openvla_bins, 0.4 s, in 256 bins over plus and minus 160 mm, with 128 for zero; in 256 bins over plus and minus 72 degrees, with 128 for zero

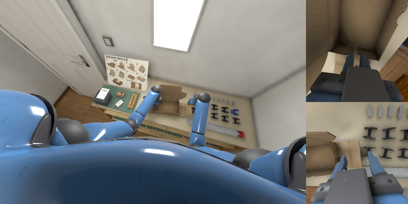R 331 11 850, 8 15 98, 100 3 -9, 60. L 24 20 929, 0 46 89, -9 88 -46, 20. Base. Head 9 63. Camera 1751, 0 -46 -89

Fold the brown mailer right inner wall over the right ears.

173 127 162 166 135 122 162 128 128 128 128 128 128 57 128 128 128 128 128
